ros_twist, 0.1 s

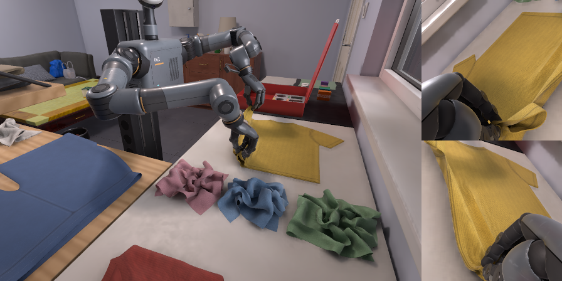R 604 -234 797, -17 -2 -99, 62 77 -12, 0, tips 18 47 120, 24 58 125, 6 56 124, -13 50 121. L 539 52 858, -8 -1 -100, -99 14 7, 0, tips 16 -46 120, 25 -58 124, 6 -56 123, -13 -53 121. Base. Camera 853 -874 1199, -43 77 -47, 87 49 0

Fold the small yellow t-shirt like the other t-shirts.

right_twist: {linear: {x: 0.033, y: -0.003, z: 0.009}, angular: {x: -0.04, y: 0.21, z: 0.00}}
right_gripper: {position: 0.000}
right_thumb: {thumb_x: 0.000, thumb_y: 0.000, thumb_z: 0.000}
right_index: {index_x: 0.000, index_y: 0.000, index_z: 0.000}
right_middle: {middle_x: 0.000, middle_y: 0.000, middle_z: 0.000}
right_ring: {ring_x: 0.000, ring_y: 0.000, ring_z: 0.000}
left_twist: {linear: {x: 0.109, y: 0.009, z: 0.025}, angular: {x: 0.00, y: 0.16, z: 0.03}}
left_gripper: {position: 0.000}
left_thumb: {thumb_x: 0.000, thumb_y: 0.000, thumb_z: 0.000}
left_index: {index_x: 0.000, index_y: 0.000, index_z: 0.000}
left_middle: {middle_x: 0.000, middle_y: 0.000, middle_z: 0.000}
left_ring: {ring_x: 0.000, ring_y: 0.000, ring_z: 0.000}
cmd_vel: {linear: {x: 0.000, y: 0.000}, angular: {z: 0.00}}
